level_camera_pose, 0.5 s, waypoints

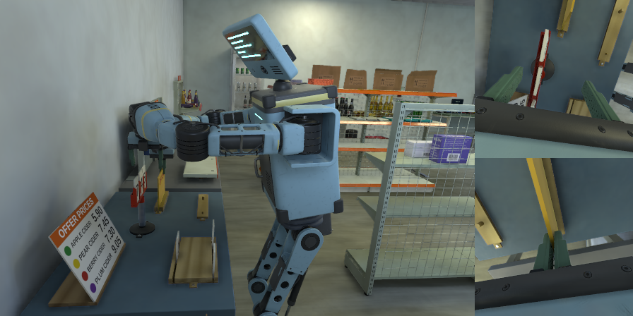R -348 470 1412, -1 100 0, -100 -1 -9, 4. L -336 340 1129, -3 96 29, 99 0 10, 94. Base. Camera 619, 1 26 96, 100 -4 0
R413617603499600500400499491004 L416585532497596529599500510094 B500500500

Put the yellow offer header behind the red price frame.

R412603602499600500400499491000 L433583507498599517600500510110
